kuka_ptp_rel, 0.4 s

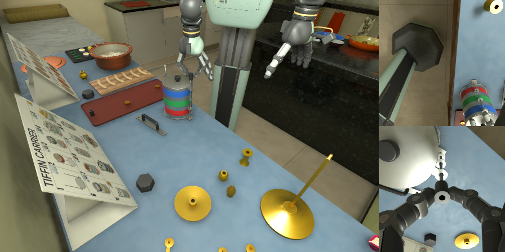R joints 115 24 -115 118 -66 14 82, 443 -84 1097, -2 1 -100, -18 98 2, 11, tips 0 -15 144, 23 78 145, 0 14 146, -23 84 143. L joints 135 45 -127 123 -71 24 -53, 449 244 1182, -1 0 -100, 83 -56 0, 126, tips 0 85 139, 23 -84 140, 0 -84 140, -23 -84 140. Torso joints 867. Base. Camera 1121 165 1456, -70 -26 -67, -36 93 2

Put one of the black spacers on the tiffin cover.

R: PTP_REL {A1 -2.12, A2 -0.88, A3 -2.46, A4 -0.65, A5 2.25, A6 -2.87, A7 -0.26}
R: GRIP(0.0)
